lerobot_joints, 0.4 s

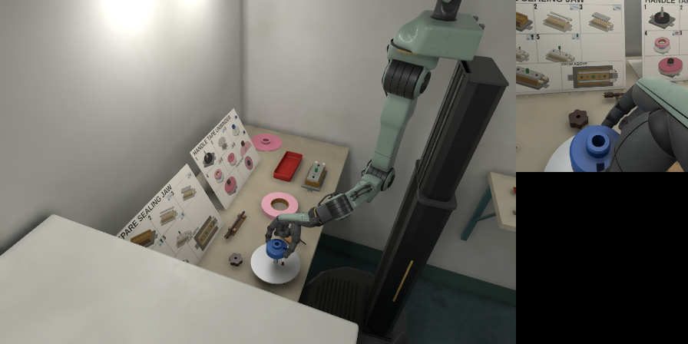R joints -67 -9 118 -40 -82 103, 373 346 117, 26 47 -84, 88 -48 0, 45, tips 21 12 149, 19 99 150, 8 54 76, -14 52 67. Torso joints 783. Camera 220 1140 1052, 22 -76 -61, -95 -30 3
{"j1.pos": -67.3, "j2.pos": -9.5, "j3.pos": 117.7, "j4.pos": -40.4, "j5.pos": -82.2, "j6.pos": 103.5, "grip.pos": 39, "thumb_x.pos": 20.9, "thumb_y.pos": 12.5, "thumb_z.pos": 148.8, "index_x.pos": 18.9, "index_y.pos": 98.5, "index_z.pos": 149.9, "middle_x.pos": 7.9, "middle_y.pos": 53.7, "middle_z.pos": 75.6, "ring_x.pos": -14.1, "ring_y.pos": 51.7, "ring_z.pos": 67.4, "t1.pos": 783.0}

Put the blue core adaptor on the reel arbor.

{"j1.pos": -67.7, "j2.pos": -10.3, "j3.pos": 113.3, "j4.pos": -41.5, "j5.pos": -78.2, "j6.pos": 106.1, "grip.pos": 26, "thumb_x.pos": 21.9, "thumb_y.pos": 49.5, "thumb_z.pos": 141.8, "index_x.pos": 23.9, "index_y.pos": 60.5, "index_z.pos": 141.9, "middle_x.pos": 7.9, "middle_y.pos": 53.8, "middle_z.pos": 75.5, "ring_x.pos": -14.2, "ring_y.pos": 51.8, "ring_z.pos": 67.4, "t1.pos": 783.0}
